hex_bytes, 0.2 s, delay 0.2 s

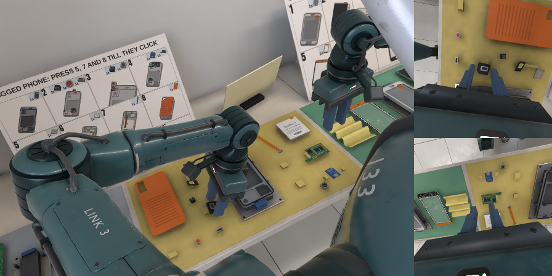R 219 491 508, 0 100 0, -88 0 -48, 26. L -56 578 378, -30 95 -10, -33 0 94, 36. Base. Camera 1422, -9 70 70, 99 13 0

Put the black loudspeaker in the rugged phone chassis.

800800800800800800C32809800810800800800ABA800800800
